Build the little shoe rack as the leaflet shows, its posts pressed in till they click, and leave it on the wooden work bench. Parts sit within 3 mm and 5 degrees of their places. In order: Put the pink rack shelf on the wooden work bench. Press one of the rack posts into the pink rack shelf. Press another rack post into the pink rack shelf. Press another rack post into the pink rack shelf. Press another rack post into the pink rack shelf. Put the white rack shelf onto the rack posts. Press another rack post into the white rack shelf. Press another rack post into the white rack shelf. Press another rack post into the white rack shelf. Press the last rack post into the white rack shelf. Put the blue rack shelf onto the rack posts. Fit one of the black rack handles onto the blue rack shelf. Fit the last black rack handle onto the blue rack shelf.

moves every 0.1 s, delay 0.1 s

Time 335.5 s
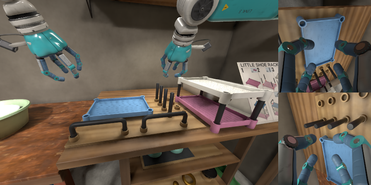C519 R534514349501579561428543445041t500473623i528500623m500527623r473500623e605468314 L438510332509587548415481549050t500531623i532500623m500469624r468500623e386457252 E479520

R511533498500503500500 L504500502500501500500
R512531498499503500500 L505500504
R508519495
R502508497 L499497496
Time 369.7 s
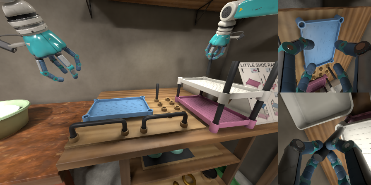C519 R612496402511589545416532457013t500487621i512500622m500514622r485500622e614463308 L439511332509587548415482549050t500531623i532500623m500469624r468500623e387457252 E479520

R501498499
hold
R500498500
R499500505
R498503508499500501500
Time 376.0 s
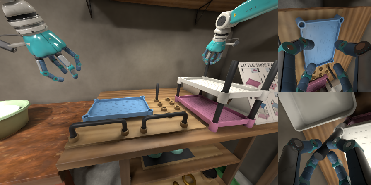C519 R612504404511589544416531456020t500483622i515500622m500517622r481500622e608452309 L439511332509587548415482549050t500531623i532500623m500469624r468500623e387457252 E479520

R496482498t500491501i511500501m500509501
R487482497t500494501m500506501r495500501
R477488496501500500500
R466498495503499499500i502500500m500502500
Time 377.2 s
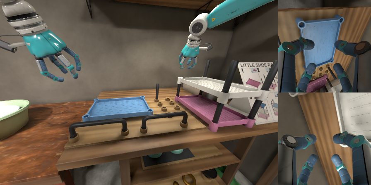C519 R567510398509581558421541455041t500473623i528500623m500527623r472500623e600446311 L439510332509587548415482549050t500531623i532500623m500469624r468500623e387457252 E479520

R449518493506497499500
R450518492506497499500
R451517492507497499500
R456516493505497499500e470508511
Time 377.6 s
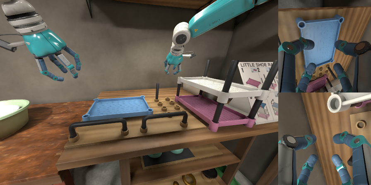C519 R545518396507576565424546455041t500473623i528500623m500527623r472500623e588450317 L439510332509587548415482549050t500531623i532500623m500469624r468500623e387457252 E479520

R464516494503498500500e473508509
R476513496502499500500
R486511498
R495506499
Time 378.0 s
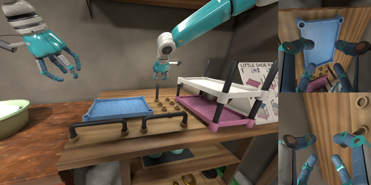C519 R531526394506573568425548455041t500473623i528500623m500527623r472500623e579454320 L439511332509587548415482549050t500531623i532500623m500469624r468500623e387457252 E479520

hold
hold
hold
R500507498t500505500i495500500m500496500r505500500
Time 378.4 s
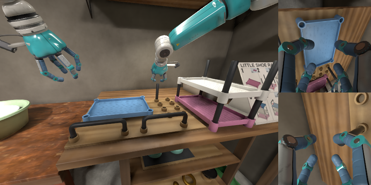C519 R530527394506573568425548455041t500473623i528500623m500527623r472500623e579454320 L439511332509587548415482549050t500531623i532500623m500469624r468500623e387457252 E479520

R499516497
R499522496t500505500m500496500r505500500
R499522496t500505500i495500500m500495500r505500500
R500519496t500505500i495500500r505500500
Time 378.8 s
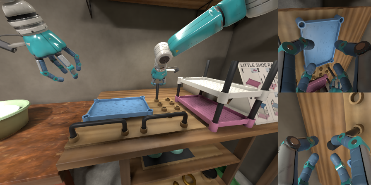C519 R530536392506573568425548455031t500478623i523500623m500523623r477500623e578459322 L439511332509587548415482549050t500531623i532500623m500469624r468500623e387457252 E479520

R500513497t500505500i495500500m500495500r505500500
R500506498t500505500i495500500m500495500r505500500
Rt500505500i495500500m500495500r505500500
Rt500505500i495500500m500495500r505500500
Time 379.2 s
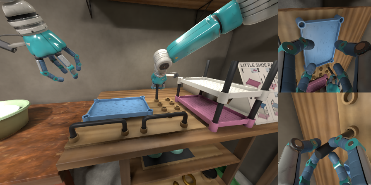C519 R530540392506573568425548455020t500484623i517500623m500518623r483500623e577462322 L439511332509587548415482549050t500531623i532500623m500469624r468500623e387457252 E479520

Rt500501500i495500500m500499500r506500500
Rt500503499i495500498m500495498r505500498
R500498500t500507496i490500495m500490495r511500494
R500494500t500511494i485500491m500484492r515500491e498494499
R500488499
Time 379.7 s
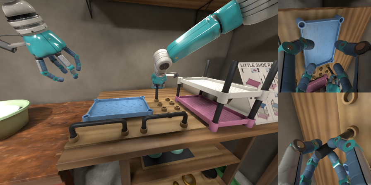C519 R530540392506573568425548455018t500486623i516500623m500517623r485500623e577461322 L439511332509587548415482549050t500531623i532500623m500469624r468500623e387457252 E479520

R500481499498500500500t500509495
R501476500494500501500
R501473501489501501500i485500492m500485492
R501475500487501501500t500506497r510500495
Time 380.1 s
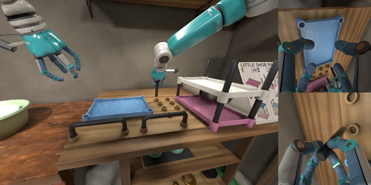C519 R530532392505577563425545452013t500489621i515500622m500515623r488500621e578455321 L439510332509587548415482549050t500531623i532500623m500469624r468500623e387457252 E479520

R499483499491500501500
hold
hold
hold
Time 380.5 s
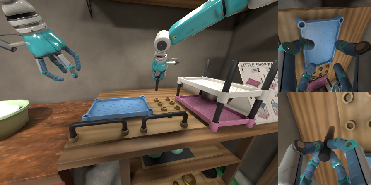C519 R529527392505583555424539448013t500488622i515500622m500515622r488500621e578454320 L439510332509587548415482549050t500531623i532500623m500469624r468500623e387457252 E479520

R508491500498497500500t500511494i479500488m501480488r516500491
R516483502494495500500t500515491i474500483m501475483r521500486
R526474504491493499500m501474483r522501486
R531468505488491499500i474501482m501474482r521501486
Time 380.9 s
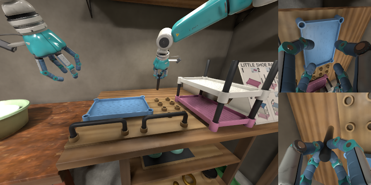C519 R534522393502586550427536442012t500490621i514500622m500515622r489500621e583452319 L439510332509587548415482549050t500531623i532500623m500469624r468500623e387457252 E479520

R535463506487489499500i473501482m501474482r520501487
R537461507486488499500i473501482m501473482
R538461507486488499500i473501482m502473482r519501488
R536463506487488499500i473501482m502473482r519501488
